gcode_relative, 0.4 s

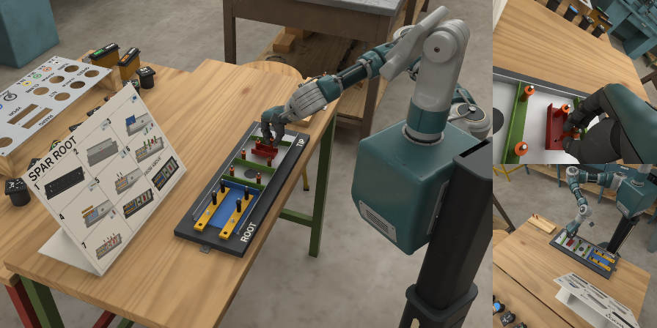R 518 7 77, 4 1 -100, 99 11 5, 5, tips 15 35 124, 24 54 125, 6 56 125, -10 41 61, -22 40 55. Base. Camera -437 768 1013, 63 -44 -64, -58 -82 0

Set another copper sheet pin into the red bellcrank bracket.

G91 G1 X-0.4 Y2.4 Z-7.7 A-1.1 B-1.6 C-0.5 S0.0
